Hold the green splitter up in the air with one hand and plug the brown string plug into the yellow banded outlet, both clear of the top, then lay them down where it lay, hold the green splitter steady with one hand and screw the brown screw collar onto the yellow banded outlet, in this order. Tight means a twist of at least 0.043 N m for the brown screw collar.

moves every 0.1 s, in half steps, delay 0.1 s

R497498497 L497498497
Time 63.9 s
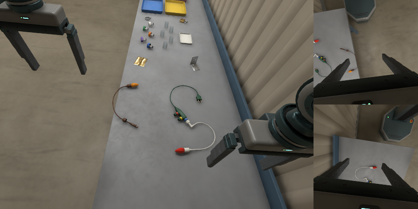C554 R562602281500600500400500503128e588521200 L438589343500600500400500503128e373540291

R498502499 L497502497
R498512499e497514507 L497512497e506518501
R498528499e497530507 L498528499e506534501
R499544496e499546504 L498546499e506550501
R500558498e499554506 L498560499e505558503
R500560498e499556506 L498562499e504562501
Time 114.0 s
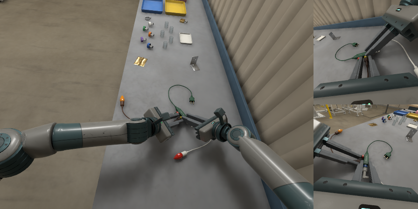C554 R548655348453560565583505555019e591584225 L541654346568553550554510416022e413611286

L496496499466498477500
L498496499471500480500
hold
hold
hold
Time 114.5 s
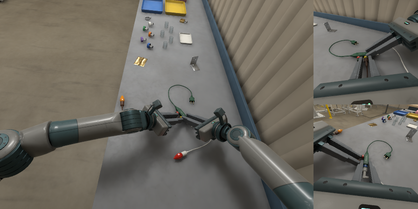C554 R548655348453560565583505555019e591583225 L541654346575552540554486417022e411614287

hold
hold
L498498499500500500491
L498498499502500501500
L498498499512502507500
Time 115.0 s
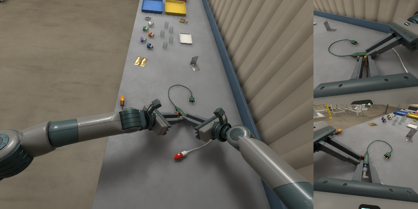C554 R548655348453560565583505555019e591583225 L541654346575552540554486417017e411614287

L497498497524502515500e514482497
L497498497531502519494
L499498496536502522500
L499498496536502522500
L497498497534502521500
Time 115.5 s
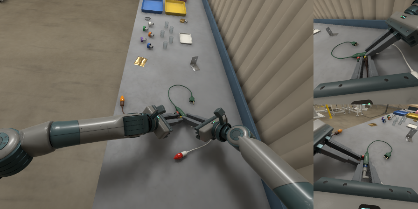C554 R548654348453560565583505555019e591583225 L541654346570553548553507416017e414610286

L498498499524500515500
hold
L498496499
hold
hold
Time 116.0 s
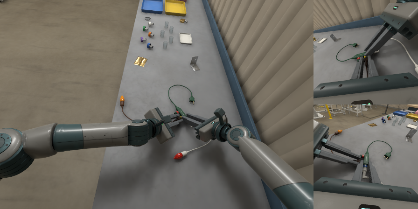C554 R548654348453559565583505555019e591584225 L541654346566552555552522417017e415609286

hold
L498496499502500500510
L498496499502500500505
hold
L499498496
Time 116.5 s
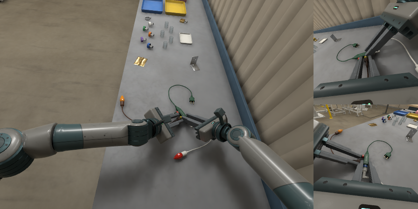C554 R548654348453560565583505555019e591583225 L541654346566551555552522417022e415610286

L499498496493500497500
L497498497483500490500
L496498499474500484500
L496498501468498479500
L496496501466498477500
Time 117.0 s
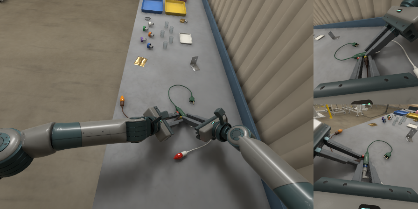C554 R548654348453560565583505555019e591583225 L541654346569553549553508416022e413611286

L498498499464498478500e492516500
L496496499471500480500
hold
L498498499492500494500
hold
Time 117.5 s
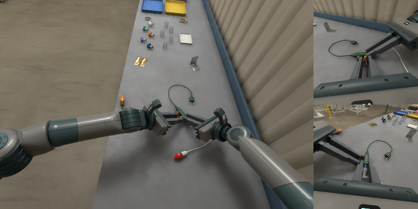C554 R548655348453560565583505555019e591583225 L541654346576552539553486416022e411613287

hold
hold
L498500499503502503491
L498500499505504505500
L498498499515504511500
L498498499524504517500
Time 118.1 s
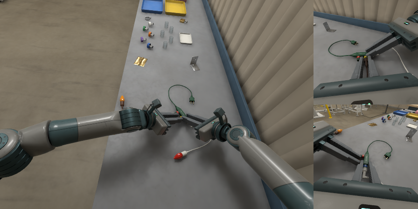C554 R548654348454560565583505555019e591583225 L541654346575553539552488416017e412613287

L498498499532502521494
L498498499536502522500
L497500497536502522500e521480493
L497500497536502520500
L498498499524502515500
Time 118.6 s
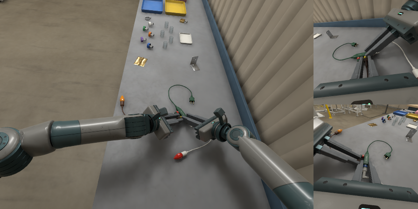C554 R548654348454560565583504555019e591583225 L541654346568553550551515415017e414608286

L498498499
hold
hold
L498498499502500501510
L498498499502500501505
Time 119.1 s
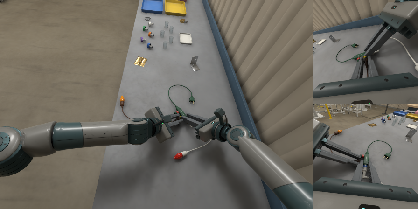C554 R548654348453560565583505555019e591584225 L542654346566552553549523416017e415608286

hold
hold
L497496497500500498500
L498496499490500492500
L496498499478498485500
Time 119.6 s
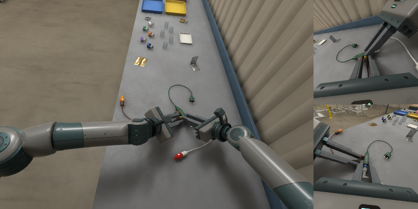C554 R548654348453560565583505556019e591583225 L541654346566552554549524416022e415607286

L496498501469498481500
L496496499464498480500
L498496499464498478500
L498496499466498479500
L496498501476500485500
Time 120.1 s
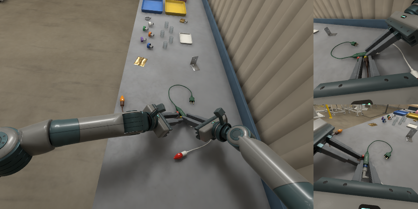C554 R548655348453560565583505555019e591583225 L541654346574554541552495415022e412611287

L496498501488500493500
hold
hold
R497496495501500498500 L493476496
R497496495503500495500 L484452491
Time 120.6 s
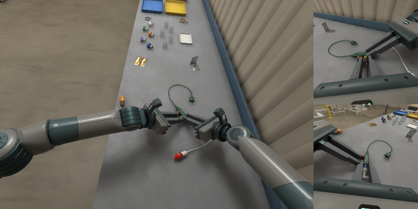C554 R548654348454560565583504555019e591583225 L541654346575554538551488415021e412611287

R499496494504500493500 L464426480
R497496497504500493500 L447420467e436450523
L452440470e445458519
hold
L489490490
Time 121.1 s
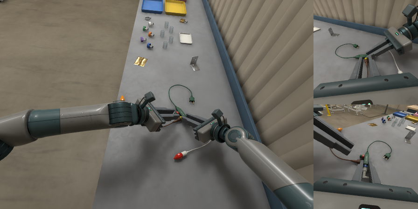C554 R548655348456560567583500555019e591582224 L533641342575553539552489415022e401603291

hold
hold
hold
hold
R497496497500500500513 L492492494
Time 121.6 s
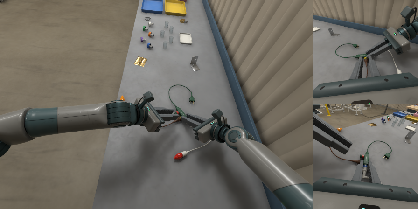C554 R548655348456560567583500555019e591582224 L533641342575554538552488415022e401602291

R497492497 L486486491
R499472494 L479478489
R504446489 L474474486
R514420472 L474472484
R525406457 L474472484
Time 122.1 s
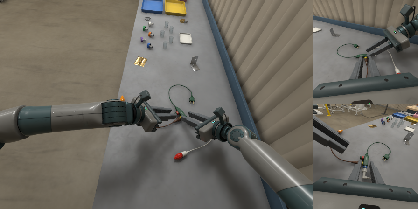C554 R548648347456560567583500555032e591579221 L530637340575553538551488415022e396600292

R531404450 L476474485
R529412450 L480476486
R523426458 L483480490
R517444467 L484484491
R510464479
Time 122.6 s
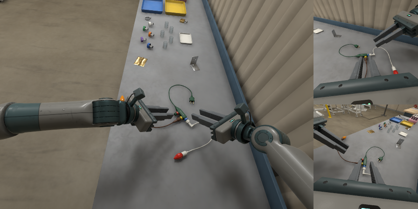C554 R555631337456560567583500555032e594575209 L526633338575553539552489415022e392598293

hold
L497496497
hold
hold
hold
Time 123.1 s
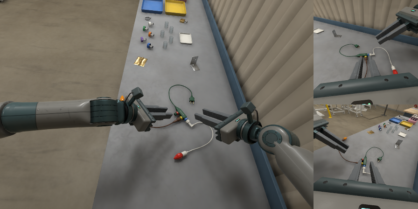C554 R555629336456560567583500555032e594574207 L525632338575554538551488415022e391597293

hold
hold
hold
hold
hold
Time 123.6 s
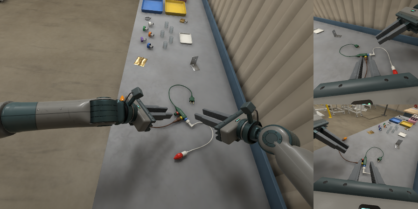C554 R555629336456560567583500555032e594574207 L525632338575553538551488415022e391597293

done
